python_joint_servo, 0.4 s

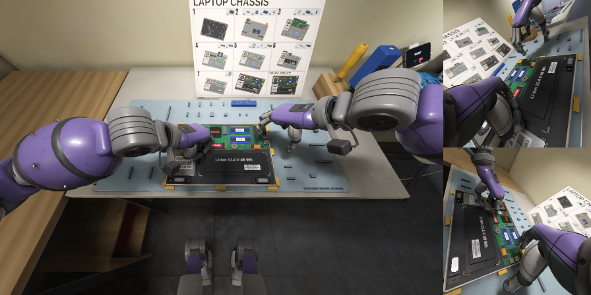R joints 97 72 -74 138 63 -55 24, 412 -150 72, 0 0 -100, 71 70 0, 75, tips 15 1 124, 23 91 126, 6 91 126, -10 40 66. L joints 73 51 -60 138 43 -70 38, 388 57 23, -6 -7 -100, -76 65 0, 0, tips 18 -36 106, 19 -54 108, 6 -45 62, -10 -43 56. Torso joints 318. Base. Head 0 60. Camera 182 0 421, 50 0 -87, 0 -100 0
right.servo_j([1.693, 1.263, -1.291, 2.402, 1.107, -0.957, 0.420])
right.gripper.move(0.075)
right.move_thumb(0.015, 0.001, 0.124)
right.move_index(0.023, 0.091, 0.126)
right.move_middle(0.006, 0.091, 0.126)
right.move_ring(-0.010, 0.040, 0.066)
left.servo_j([1.275, 0.883, -1.052, 2.409, 0.744, -1.226, 0.663])
left.gripper.move(0.000)
left.move_thumb(0.018, -0.036, 0.106)
left.move_index(0.019, -0.054, 0.108)
left.move_middle(0.006, -0.045, 0.062)
left.move_ring(-0.010, -0.043, 0.056)
torso.move(0.318)
base.move(0.000, 0.000, 0.000)
head.move(-0.001, 1.048)

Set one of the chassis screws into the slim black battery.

right.move_index(0.023, 0.092, 0.126)
right.move_middle(0.006, 0.092, 0.126)
right.move_ring(-0.010, 0.040, 0.065)
left.servo_j([1.270, 0.883, -1.055, 2.403, 0.738, -1.219, 0.660])
left.move_thumb(0.018, -0.040, 0.104)
left.move_index(0.019, -0.050, 0.105)
head.move(-0.002, 1.047)
